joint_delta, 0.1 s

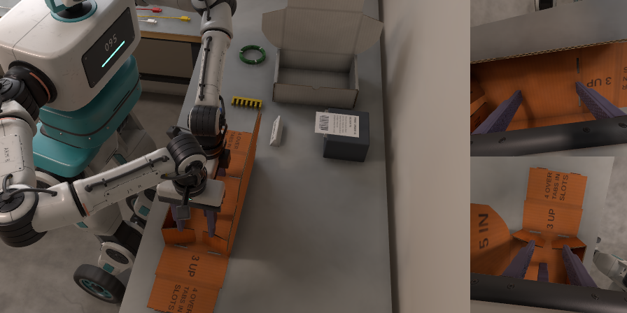R joints 99 51 -94 101 96 -91 -50, 469 -248 83, 1 0 -100, -99 -17 -1, 59. L joints 106 -12 -115 70 113 -69 85, 448 -106 20, 5 1 -100, -18 98 0, 116. Torso joints 335. Base. Camera 761 -732 1040, -24 58 -78, 92 38 0

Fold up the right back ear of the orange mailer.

R489496492489495506493501 L534641509665458588529460 B500500500
